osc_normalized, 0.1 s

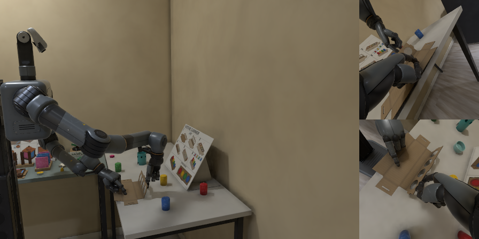R 553 -174 68, -15 -50 -85, 6 86 -51, 0, tips 35 77 95, 30 111 121, 6 41 65, -13 38 59. L 394 -46 -4, 22 -8 -97, -77 60 -22, 0, tips 34 -77 95, 30 -110 120, 6 -41 65, -13 -38 59. Base. Camera 231 -1393 622, 35 92 -18, 93 -36 -1

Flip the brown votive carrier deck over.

[-0.020, 0.007, -0.055, 0.002, 0.023, -0.004, 1.00, 0.000, 0.000, 0.000, 0.000, 0.000, 0.000, 0.000, 0.000, 0.000, 0.000, 0.000, 0.000, 0.000, 0.000, 0.000, 0.000, 0.000, 0.000, 1.00, 0.007, -0.004, 0.003, 0.000, 0.000, 0.000, 0.000, 0.000, 0.000, 0.000, 0.000, 0.000, 0.001, 0.000, -0.002]
